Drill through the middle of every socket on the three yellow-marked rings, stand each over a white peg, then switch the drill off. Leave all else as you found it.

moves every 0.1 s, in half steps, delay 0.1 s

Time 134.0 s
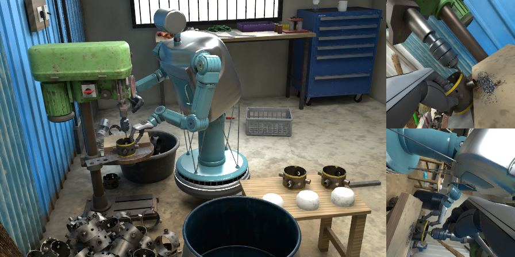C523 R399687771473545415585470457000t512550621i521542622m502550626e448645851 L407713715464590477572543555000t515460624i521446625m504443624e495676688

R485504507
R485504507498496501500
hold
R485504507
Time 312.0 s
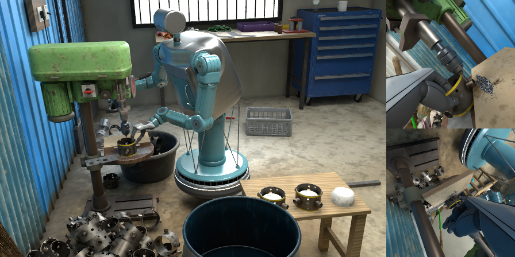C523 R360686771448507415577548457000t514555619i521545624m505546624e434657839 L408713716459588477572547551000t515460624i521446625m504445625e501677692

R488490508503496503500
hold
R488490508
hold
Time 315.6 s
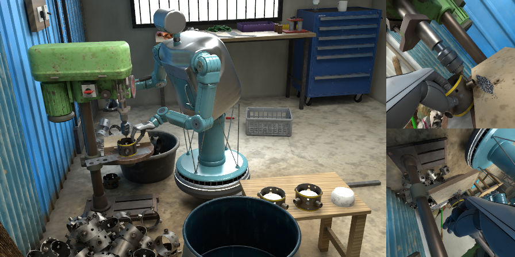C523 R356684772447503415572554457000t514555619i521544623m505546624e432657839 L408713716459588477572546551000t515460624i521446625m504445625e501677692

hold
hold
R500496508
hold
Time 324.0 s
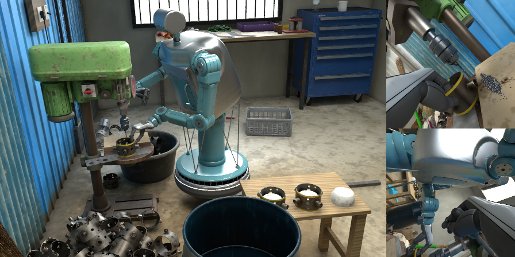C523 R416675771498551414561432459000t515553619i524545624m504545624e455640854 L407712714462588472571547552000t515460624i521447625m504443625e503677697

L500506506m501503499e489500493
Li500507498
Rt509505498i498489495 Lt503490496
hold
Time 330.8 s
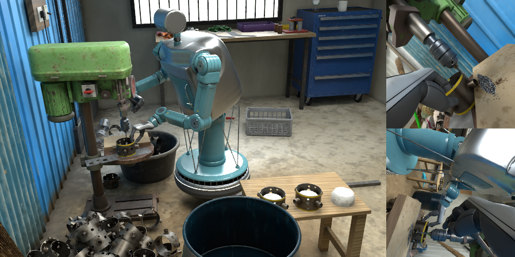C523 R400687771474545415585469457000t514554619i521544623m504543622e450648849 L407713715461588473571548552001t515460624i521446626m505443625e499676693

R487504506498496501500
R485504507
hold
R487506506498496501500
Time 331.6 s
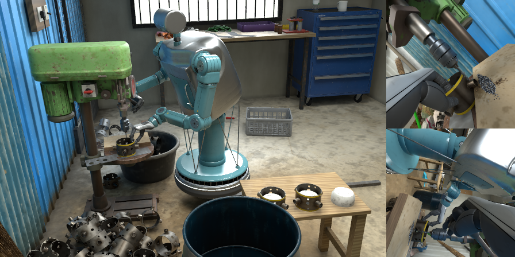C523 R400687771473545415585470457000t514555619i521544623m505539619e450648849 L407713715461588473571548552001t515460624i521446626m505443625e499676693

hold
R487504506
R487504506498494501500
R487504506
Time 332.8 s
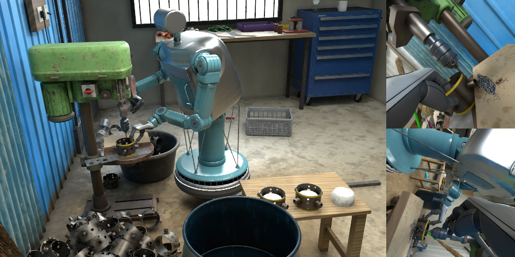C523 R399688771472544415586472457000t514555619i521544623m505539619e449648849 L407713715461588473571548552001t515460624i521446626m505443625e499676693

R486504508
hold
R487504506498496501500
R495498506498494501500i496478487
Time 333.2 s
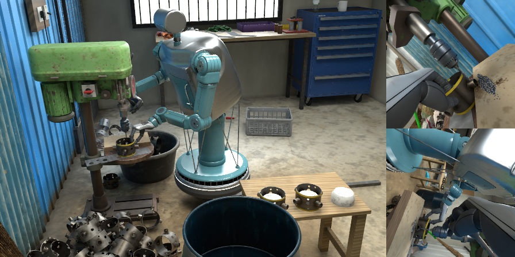C523 R397688771471544415586473457000t514555619i521544623m505539619e449649848 L407713715461588473571548552001t515460624i521446626m505443625e499677693

hold
R496498507
R496498507i496477486
R496498507500496500500i496476485
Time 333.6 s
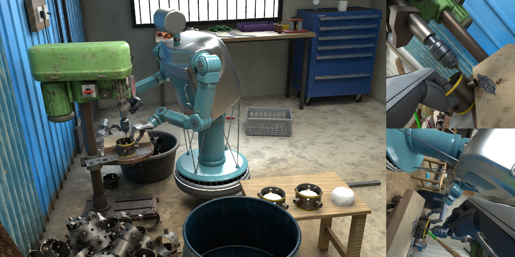C523 R397689771471543414587474458000t514555619i521545624m505539620e448649848 L407713715461588473571548552001t515460624i521446626m505443625e499677693

hold
hold
R498498507500498500500i496477486
hold
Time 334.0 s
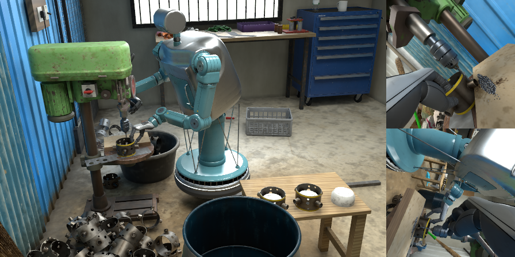C523 R396689771471543414587474458000t513555619i521544623m505539619e447649848 L407713715461588473571548552001t515460624i521446626m505443625e499676693

hold
R498498507
Rt507523485
hold
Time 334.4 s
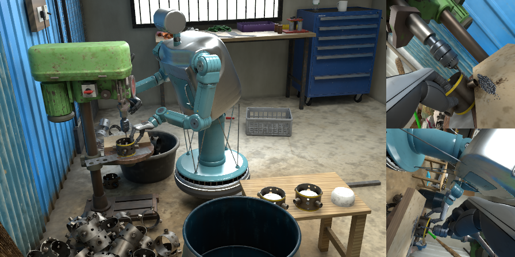C523 R396689771471543414587475458000t514555618i521545624m505539620e448649848 L407713715461588473571548552001t515460624i521446626m505443625e499676693

hold
hold
R467506508500496521500
R436512509500496542500i496476485
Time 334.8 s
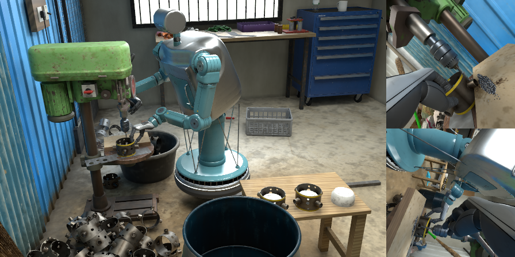C523 R396689771471543414587475458000t514555618i521545624m505539620e447649848 L407713715461588473571548552001t515460624i521446626m505443625e499676693

R417510508501498552500
R415504509502498554500
R411494508502498556500
R413486510502498556500i496477486
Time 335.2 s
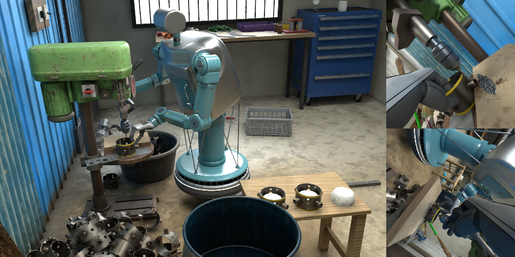C523 R380691771458530414591506458000t513555618i521544623m505539620e441653844 L407713715461588473571548552001t515460624i521446626m505443625e499677693

R421478509503498551500
R431474508503500545500
R450476509502500535500t507522485i496476485
R469480509503498522500
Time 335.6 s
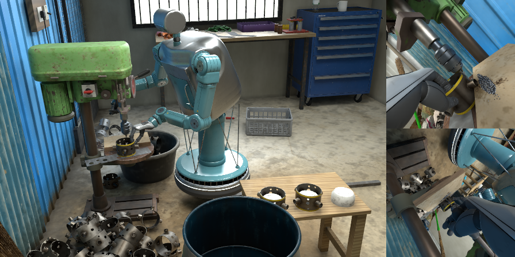C523 R365688771451515414583536458000t514555618i521545624m505539620e434656840 L407713715461588473571547552001t515460624i521446626m505443625e499677693

R484488509503498511500
R488490508t507523485i496477486
R488490508
R488490508502498501500
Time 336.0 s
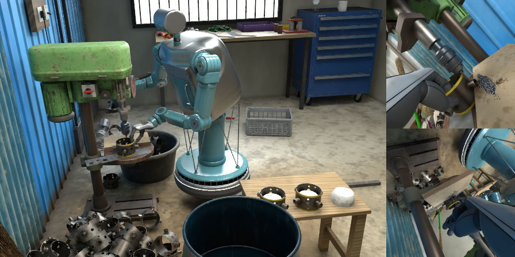C523 R360686771448507415577548458000t514555618i521544623m505539620e434656839 L407713715461588473571548552001t515460624i521446626m505443625e499677693

hold
R488490508
R488490508503498503500
hold
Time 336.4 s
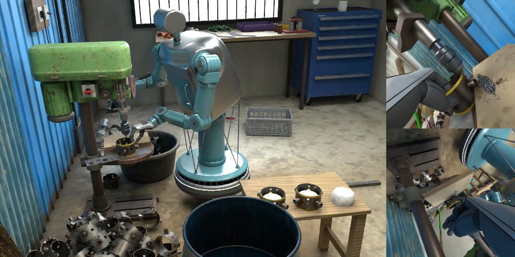C523 R360686771448507415577548457000t514555618i521545624m505539620e434657839 L407713715461588473571548552001t515460624i521446626m505443625e499676693

R488490508
R488490508
hold
R488488508503496503500
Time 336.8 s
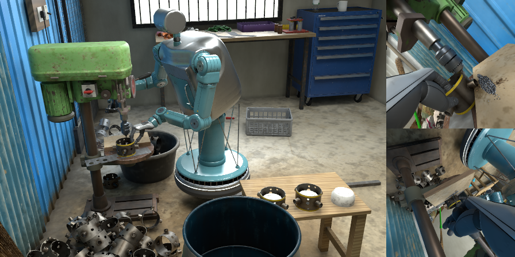C523 R360686771447507415576549457000t514555618i521545624m505539620e434657839 L407713715461588473571548552001t515460624i521446626m505443625e499676693

hold
hold
R488490508 Lt503492498
R488488508
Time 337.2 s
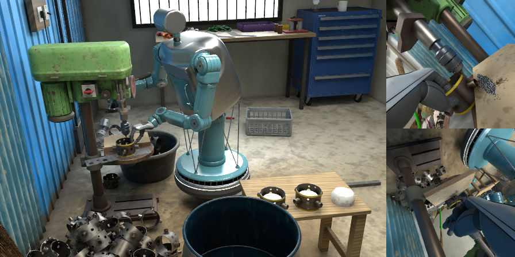C523 R359686771447506415575550457000t514555618i521545624m505539620e434657839 L407713715461588473571548552001t515460624i521446626m505443625e499677693

R488488508e485496500
R488488508503496503500
hold
R488488508
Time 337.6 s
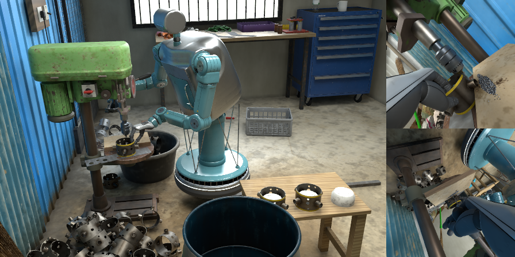C523 R359685771447506415575550457000t514555618i521545624m505539620e434657838 L407713715461588473571548552001t515460624i521446626m505443625e499677693

hold
R486488508
R486488508503496503500
hold
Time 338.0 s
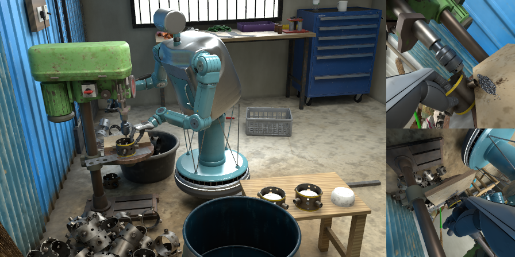C523 R359685771447505415575550457000t514555618i521545624m505539620e434657838 L407713715461588473571548552001t515460624i521446626m505443625e499677693

hold
hold
R488488508505496503500
R486488508
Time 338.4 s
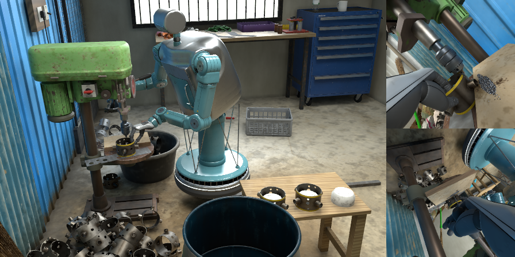C523 R358685772447505415574551457000t514555618i521545624m505539620e434657838 L407713715461588473571548552001t515460624i521446626m505443625e499677693

R486488508503496503500
hold
hold
R486488508
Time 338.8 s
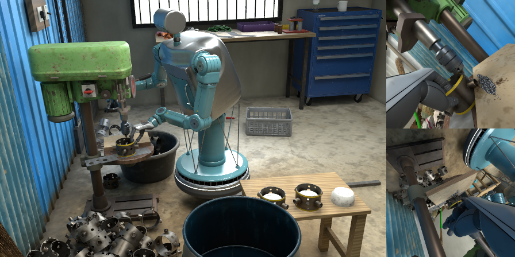C523 R358685771447505415574552457000t514556618i521545624m505539620e434657838 L407713715461588473571548552001t515460624i521446626m505443625e499677693

R486488508503496503500
hold
hold
R488488508
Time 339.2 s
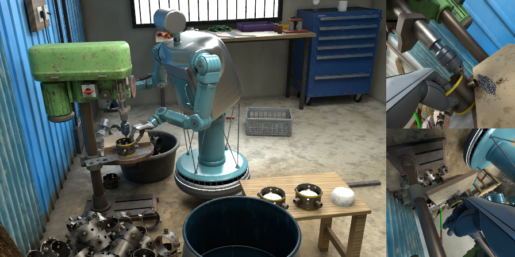C523 R358685772447504415573553457000t514556618i521545623m505539620e434658838 L407713715461588473571548552001t515460624i521446626m505442625e499677693

R488488508
R488488508503496503500
R486488508
hold
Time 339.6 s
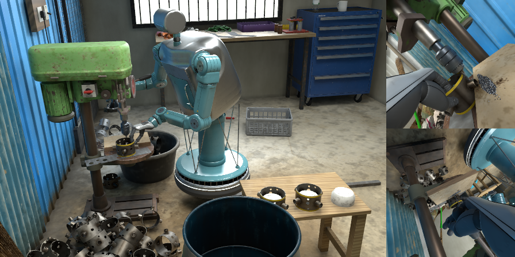C523 R358685771447503415573553457000t514556618i521545623m505539620e434658838 L407713715461588473571548552001t515460624i521446626m505442625e499677693

R488488508
R498494509504496501500
hold
R500494508
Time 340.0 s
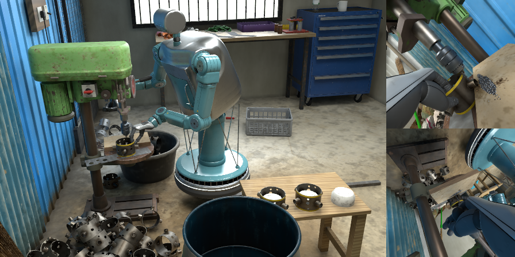C523 R356684772448503415572554457000t513555618i521544623m505539620e432657838 L407713715461588473571548552001t515460624i521446626m505442625e499677693

hold
hold
hold
hold
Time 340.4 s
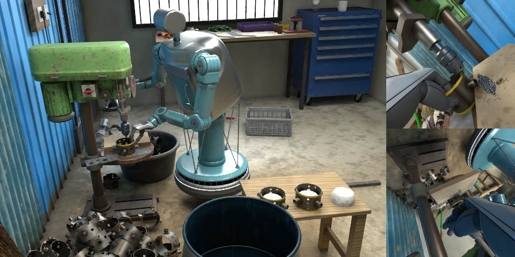C523 R356684771448503415572555458000t513555618i521544623m505539620e432657838 L407713715461588473571548552001t515460624i521446626m505442625e499677693

hold
hold
hold
R526508509502498480500t505517490i497481489m500498500 Lt503487495i499510496m500504498
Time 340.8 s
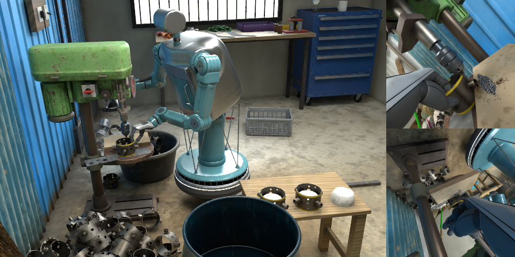C523 R356684771448503415572555458000t513555618i521544623m505539620e432657838 L407713715461588473571548552001t515460624i521446626m505442625e499677693

R552520507502498460500t505513493i497484492m500500501 Lt503486495m500505498
R588526507502498439500t504510495i497486493m500501501
R615522507502498422500t503508496i498487493m500502501 Li499510496
R634506508500496410500t503506497i497486493m500503502
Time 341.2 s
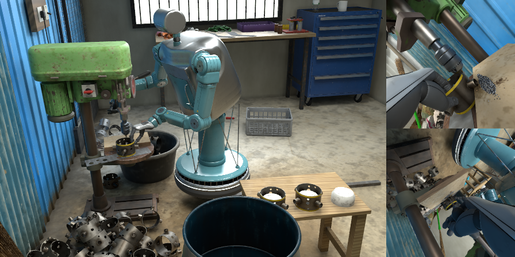C523 R363687771449512415581540458000t514555619i522546624m505538620e436656840 L407713715461588473571547552000t515460624i521446625m505443625e499677693

R640486508501496406500t503505498i497487494 L500504500500500500500t503490496i500508497m500504498
R640462506500496404500t503504498i498489495 Lt501497499i500503499m500501499
R631442506500496404500t503504499e549454537 L500502500t500501500i500499500m500499500e491500490
R605432508499496415500t503504499m500503503 Lt500501500m500499500e487500485
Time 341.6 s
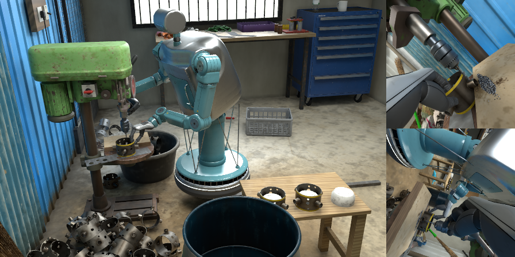C523 R392690771466539415589484457000t514555619i522547625m505539620e448649848 L407713715462588473571547552000t515460624i521446625m505442625e499676693

R578434508498496430500t503504499i497488495 L498500501499502498500t500502500i500498500m500498500
R550446508497494449500 L495490497503506491500t500503500i500498500m500498500e484498474
R530462508498494465500 L492480494509514483500t500506500i500493500m500495500e480496454
R513480509499496482500 L498478488507530488500t500507500i500494500m500496500e496496430
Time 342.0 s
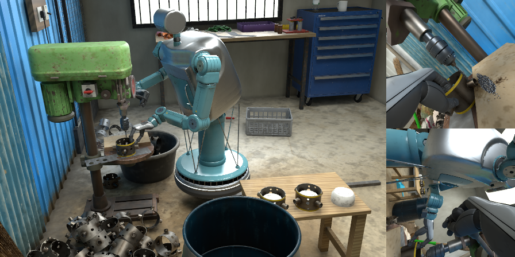C523 R413678771491551414567439457000t514554619i523547625m505538620e456641853 L407713715463589473573546551005t515462624i521444625m505440625e496676689

L505480482503544495500t500506500m500499500e517496409
R502492508 L509488474501560498500e525486382
L509496468500572500500t500501500e520466358
L505498461500584500500t500499500e507440343
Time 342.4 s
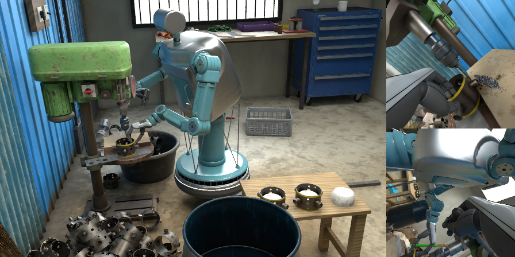C523 R416675771497551414561433458000t514554619i523547625m505538620e456640854 L407709711464593488589538527017t515470624i521438625m504437625e498675670

L497500457502590499500e484414344
L492500459502588499500e459396364
Ri497490495m500504502 L487504462502584499500e430382392
L482506468504580499500
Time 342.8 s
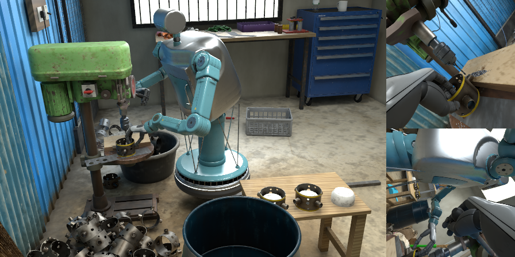C523 R416675771498551414561432459000t514554620i523547625m505538620e455640854 L407709704464593511587538469016t515469624i521437626m504438625e495659639

L475512466503578497500i500502500m500501500
Ri498491496 L472514469501568498500t500496500i500505500m500505500
Rt503504498 L473512473499556498500i500505500
L485510486499538498500t500496500i500506500m500505500
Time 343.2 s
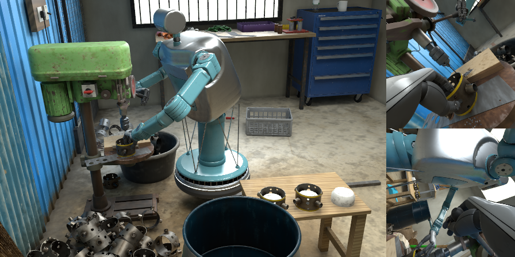C523 R416675771498550414561432459000t514554619i521546624m505539619e455640854 L403712698475592530558539428014t515468624i521439626m504439625e472634630

L494504493t500496500i500506500m500505500
L499502498498504499500i500506500m499500500
Lt500496500i500501499m500500499
Lt500496500
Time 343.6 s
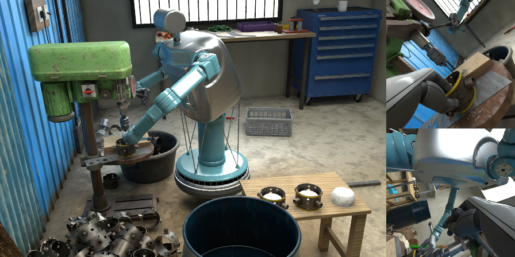C523 R416675771498551414561432459000t514554619i521546624m505538619e455640854 L402713697481592533545538419005t515464624i521445626m504443626e464629634

Lt500499500i499504499m500502500
Lt501494498i499509498m500504499
Lt501488495i499513496m500507498
L500498500505500503500t502485494i499513495m500506497
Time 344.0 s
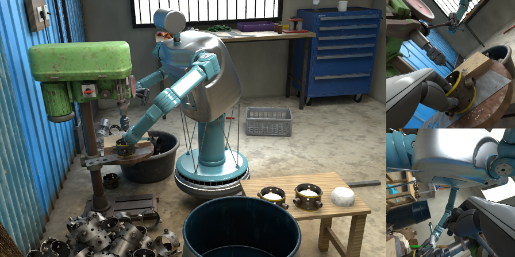C523 R416675771498550414561432459000t514554619i521546624m505538619e455640854 L402713696482593533545537419001t515462624i521447626m504444626e463629634

L501494498510500505500t502484494i499512495m500506498
L503492495510500505500m500505498
L502492493510500505500t502483494
L508492491508488506500
